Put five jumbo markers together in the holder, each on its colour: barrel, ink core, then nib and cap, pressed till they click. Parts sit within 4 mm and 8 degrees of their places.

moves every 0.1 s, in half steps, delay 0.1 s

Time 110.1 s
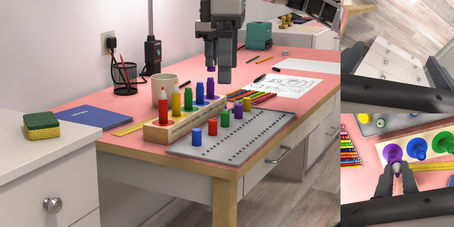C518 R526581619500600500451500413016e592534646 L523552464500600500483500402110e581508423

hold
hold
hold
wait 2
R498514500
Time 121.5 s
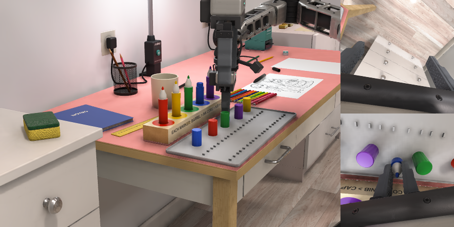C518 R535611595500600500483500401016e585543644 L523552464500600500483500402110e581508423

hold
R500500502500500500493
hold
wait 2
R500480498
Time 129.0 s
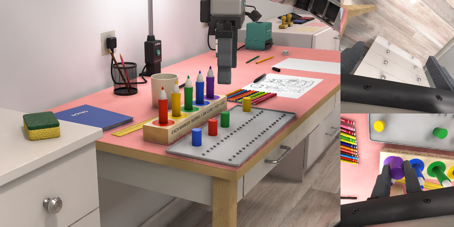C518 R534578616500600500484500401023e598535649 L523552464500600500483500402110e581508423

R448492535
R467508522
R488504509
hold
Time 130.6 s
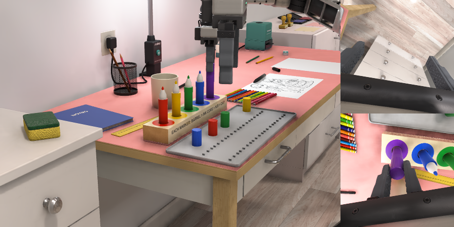C518 R525585622499600501484501401023e593536647 L523552464500600500482500402110e581508423

hold
hold
R500524504498500498504
R500504504498500498513
R500500502
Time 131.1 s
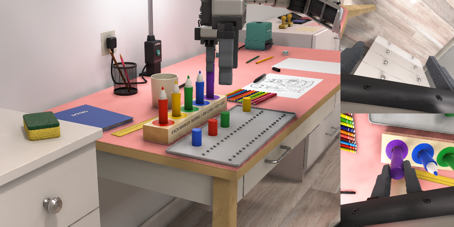C518 R525586622500600500484500401035e593537647 L523552464500600500483500402110e581508423

R504488498
R524490495
R546496493
R566514492
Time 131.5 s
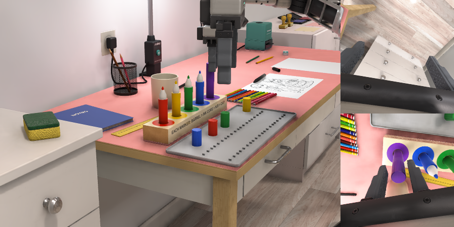C518 R529585622500600500484500401036e594537648 L523552464500600500483500402110e581508423

R576538492
R578558492e562526527
R574566492
R560558495
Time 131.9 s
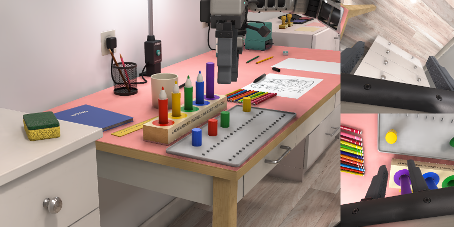C518 R544594620499600500484500401036e606541654 L523552464500600500483500402110e581508423

R546544497
R524524499
R508510498
hold
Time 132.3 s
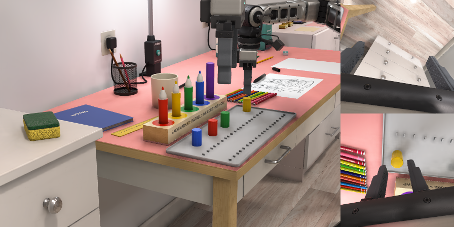C518 R552601619500600500484500401036e614546657 L523552464500600500483500402110e581508423

R500500500
R500504502
R500524500
R500544500
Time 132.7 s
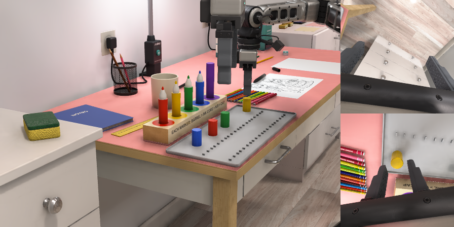C518 R552602619500600500484500401036e614546657 L523552464500600500483500402110e581508423

R500546500
R500536500
R500520500
hold
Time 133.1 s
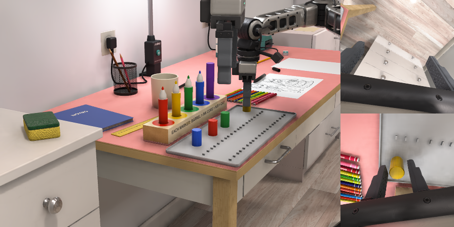C518 R552611619500600500484500401036e614548657 L523552464500600500483500402110e581508423

hold
R500500500500502500476
hold
hold
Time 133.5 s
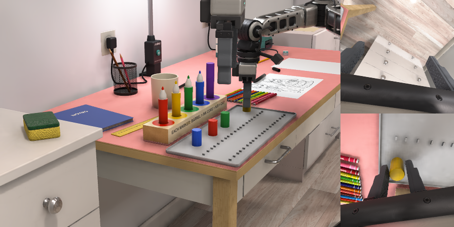C518 R552611619500600500483500401023e614549657 L523552464500600500483500402110e581508423

hold
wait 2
R496478496
R487454489
R464446470e453466485
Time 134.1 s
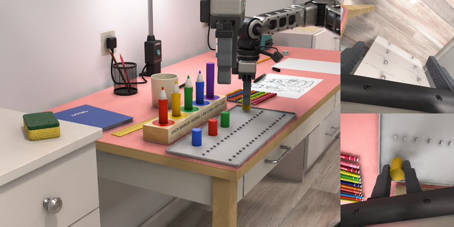C518 R552608619500600500483500401023e614548657 L523552464500600500483500402110e581508423

R441450451
R429452442
R429452440
R429454440
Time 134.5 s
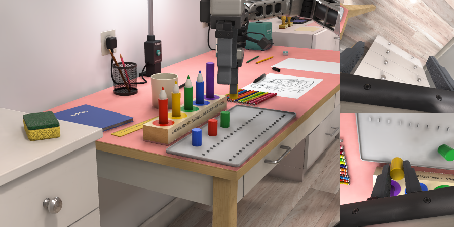C518 R539597609500600500483500401023e600541652 L523552464500600500483500402110e581508423

R429454440
R429454440
R429454440e432468436
R429454442
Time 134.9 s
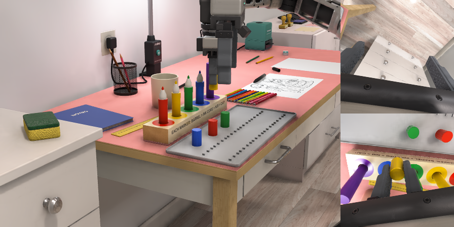C518 R524587596500600500483500401023e584535641 L523552464500600500483500402110e581508423

R427452442
R427454442
R431458444
R440476459
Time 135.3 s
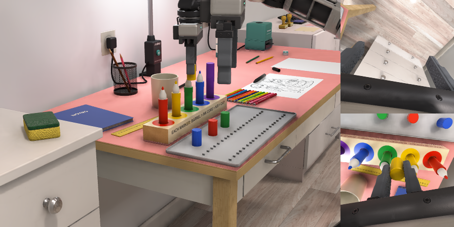C518 R509577583500600500483500401023e570529625 L523552464500600500483500402110e581508423

R451496477
R471504492
hold
hold
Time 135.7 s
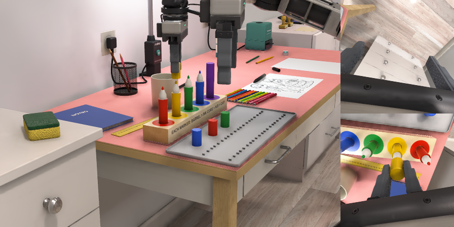C518 R501576578500600500483500401023e563530613 L523552464500600500483500402110e581508423

hold
hold
hold
R500518500
R500534500
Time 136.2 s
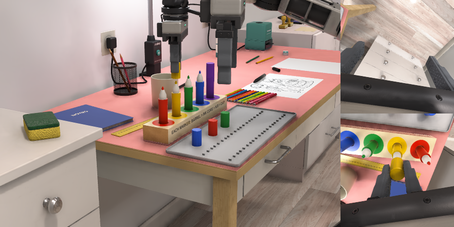C518 R501576578500600500483500401023e563530613 L523552464500600500483500402110e581508423

R500544500502500498500
R500542500
R502542500
R500538502
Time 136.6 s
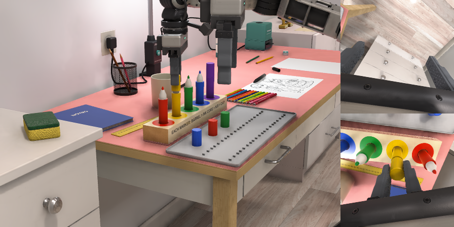C518 R501585578501600501483501401023e563533614 L523552464500600500483500402110e581508423

R500536502
R500546502
R500548502
hold
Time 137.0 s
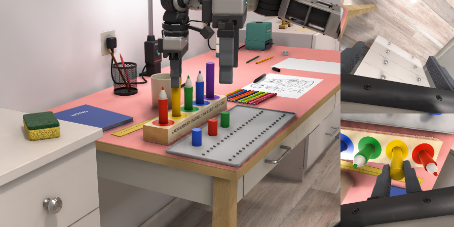C518 R501586578499600501483500401023e563534615 L523551464500600500482500402110e581508423

hold
R500524502500498496504e500502500
R500506502500498496513
R500500502500500498500
R504486500
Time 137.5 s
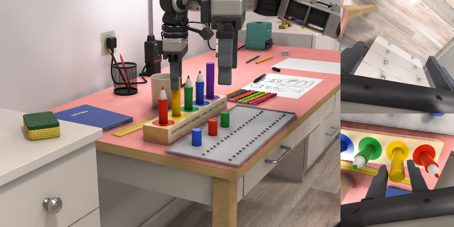C518 R501587578501600501484501401036e563534614 L523552464500600500483500402110e581508423

R524490497
R542496492
R559512481
R568536470
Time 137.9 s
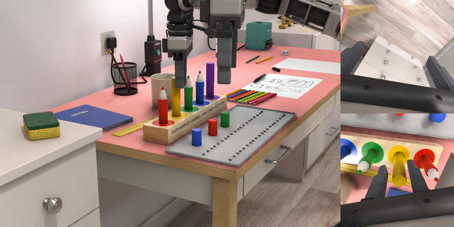C518 R504585578500600501483501401036e565532618 L523552464500600500483500402110e581508423

R568556466
R560564467
R548558471498500500500e503512510
R537544478
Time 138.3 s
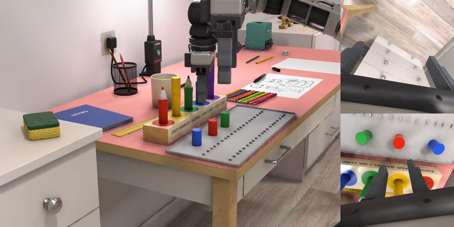C518 R518594572500600501483501401036e568534624 L523552464500600500483500402110e581508423

R519524489
hold
R500500500
hold
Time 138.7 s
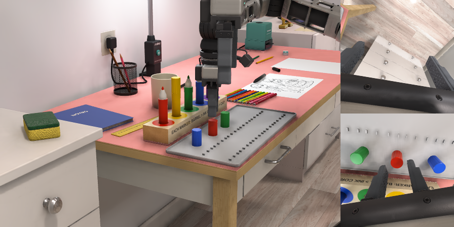C518 R524601568500600500483500401036e568536625 L523552464500600500483500402110e581508423

R500504500
R500526502
R500546502
R500546502
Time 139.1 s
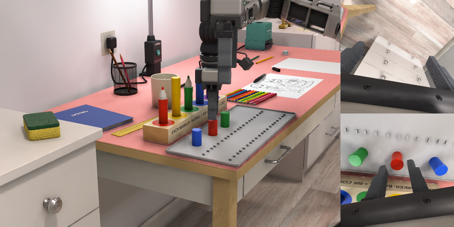C518 R524605568500600500483500401036e568537625 L523552464500600500483500402110e581508423

R500534500
R500520500
hold
hold
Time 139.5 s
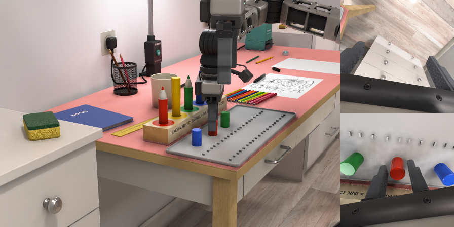C518 R524611569500600500483500401036e567540625 L523552464500600500483500402110e581508423

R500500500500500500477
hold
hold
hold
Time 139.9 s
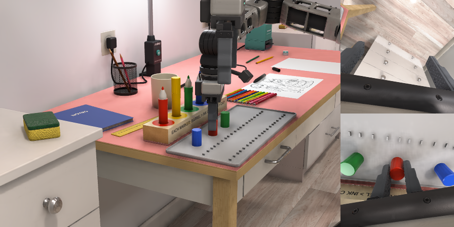C518 R524611569500600500483500401023e567540625 L523552464500600500483500402110e581508423

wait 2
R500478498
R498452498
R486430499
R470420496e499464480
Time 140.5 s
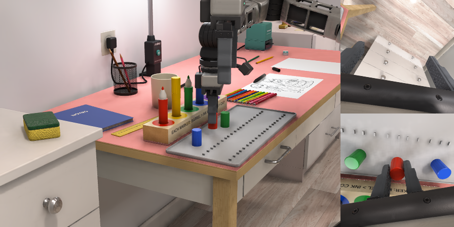C518 R524606568500600500483500401023e567538625 L523552464500600500483500402110e581508423

R451422491e488466463
R435430488
R427436486
R427438486
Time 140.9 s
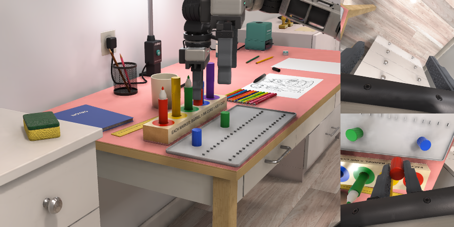C518 R512589566500600500483500401023e565532618 L523552464500600500483500402110e581508423

R427436486
R427442488
R436466494
R450490501
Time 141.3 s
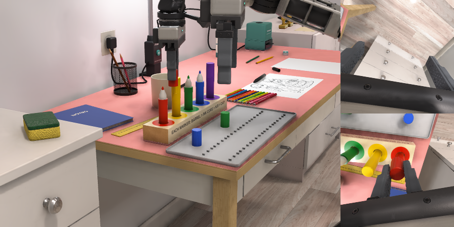C518 R497576563501600500484500401023e559530602 L523552464500600500483500402110e581508423

R472502506
hold
hold
hold
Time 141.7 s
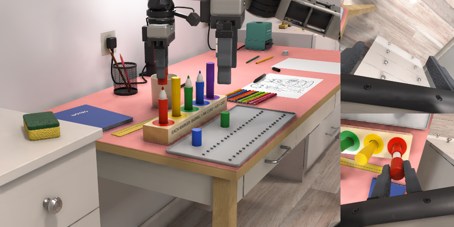C518 R492576564500600500483500401023e557532594 L523552464500600500483500402110e581508423

R500516500
R500532500
R500542502
R500542502
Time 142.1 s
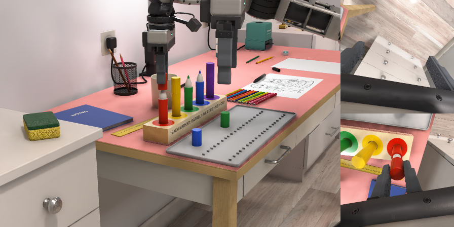C518 R492580564500600500483500401023e557533595 L523552464500600500483500402110e581508423

R500542500
R500538498
R500536500
R498544500
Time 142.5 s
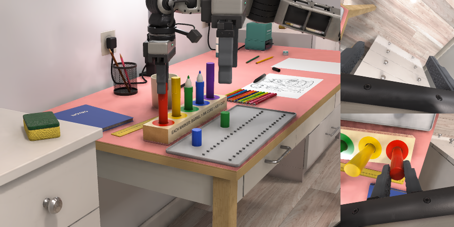C518 R492585564499600500483500401023e556536597 L523551464500600500483500402110e581508423

R498546500
hold
hold
R498524500500498496504
R498504500500498496513
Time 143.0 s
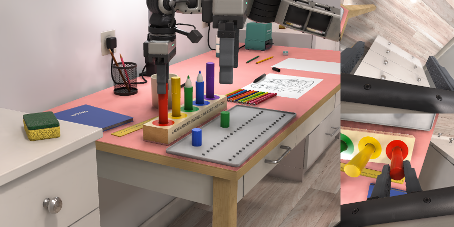C518 R493586564499600500483500401023e556536597 L523552464500600500483500402110e581508423

R498500500500500498500
R504486500
R522490495
R541496490
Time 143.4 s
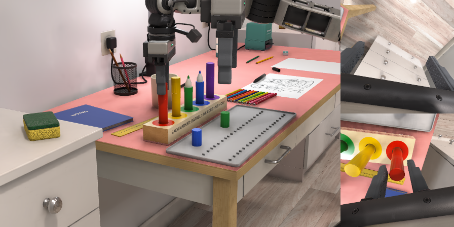C518 R493585564500600500484500401036e556536597 L523552464500600500483500402110e581508423

R557514477e517484545
R562536463e512494535
R560558455e503508520
R552566453e498514506
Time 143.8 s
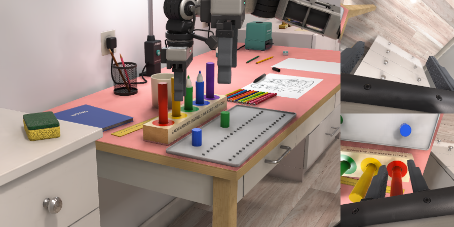C518 R505590558500600500483500401036e559534605 L523552464500600500483500402110e581508423

R540558460
R528542470
R517524483
hold
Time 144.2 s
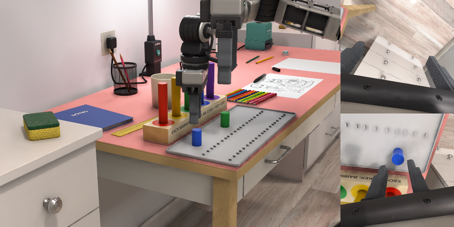C518 R513601550500600500483500401036e558537606 L523552464500600500483500402110e581508423

hold
hold
hold
R498524502
R498548502
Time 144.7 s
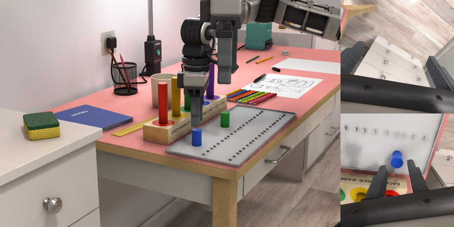C518 R513602550500600500483500401036e558537605 L523552464500600500483500402110e581508423

R500550502
R502536500
R500520500
hold
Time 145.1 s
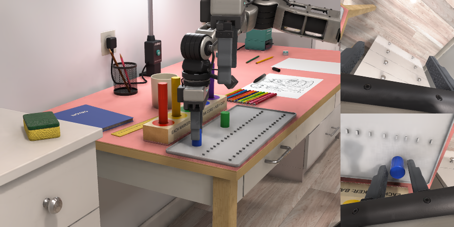C518 R513611550500600500483500401036e557541606 L523552464500600500483500402110e581508423

hold
R500498500500500500476
hold
R500500500
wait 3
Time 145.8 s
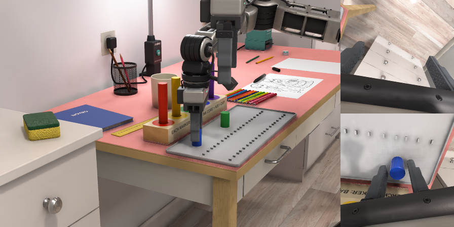C518 R513611550500600500483500401030e557542605 L523552464500600500483500402110e581508423

hold
hold
R502476506
R503452518
R505440548
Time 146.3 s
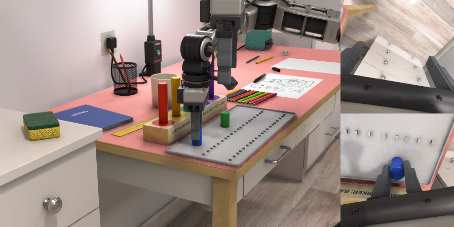C518 R513610551500600500483500401023e557541606 L523552464500600500483500402110e581508423

R508442580
R511444594
R509446594e544472564
R509446594
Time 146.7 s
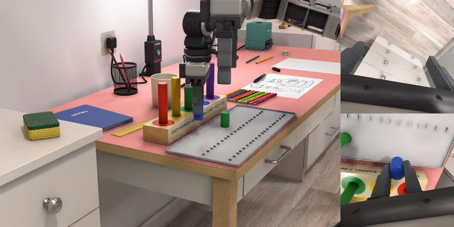C518 R515597565500600500483500401023e564535618 L523552464500600500483500402110e581508423

R511446594
R511446594
R509446594
R509444594
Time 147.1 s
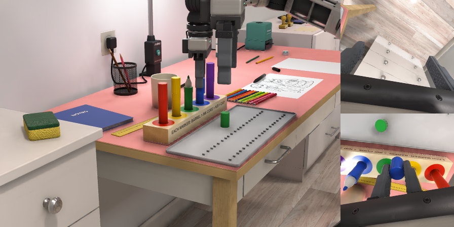C518 R517585585500600500484500401023e573531630 L523552464500600500483500402110e581508423

R509448592
R500470576e527492521
R493492556
R494502530
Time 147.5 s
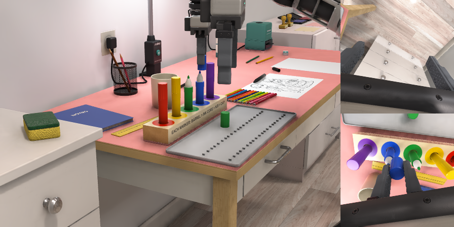C518 R518576604500600500483500401023e581530637 L523552464500600500483500402110e581508423

hold
hold
hold
hold
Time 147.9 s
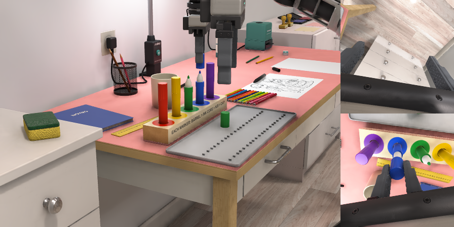C518 R517576608500600500483500401023e582530637 L523552464500600500483500402110e581508423

R498516500
R498532500498500500500
R500542500
R500542500
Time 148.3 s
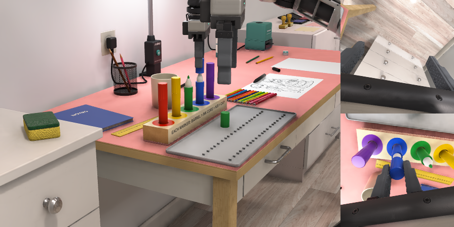C518 R517579607500600500483500401023e582531638 L523552464500600500483500402110e581508423

R500540500
R500536500
R500534502
R500542502
